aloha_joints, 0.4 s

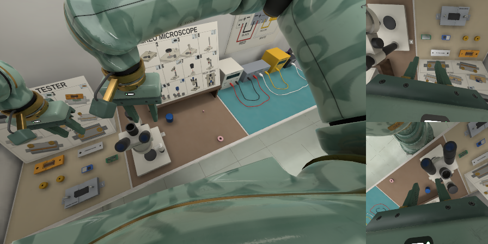R joints 116 9 -94 109 140 -99 -40, 340 27 327, -5 1 -100, 22 98 0, 41. L joints 92 63 -85 122 123 -111 -89, 406 276 249, 2 0 -100, 7 100 0, 41. Torso joints 336. Base. Camera 133 -19 605, 50 -15 -85, -28 -96 0
[1.603, 1.103, -1.487, 2.138, 2.154, -1.940, -1.552, 0.38, 2.020, 0.162, -1.644, 1.901, 2.442, -1.722, -0.692, 0.37, 0.336, 0.000, 0.000, 0.000]

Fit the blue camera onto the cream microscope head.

[1.605, 1.104, -1.487, 2.139, 2.156, -1.942, -1.550, 0.38, 1.979, 0.268, -1.773, 1.824, 2.361, -1.557, -0.377, 0.54, 0.336, 0.000, 0.000, 0.000]
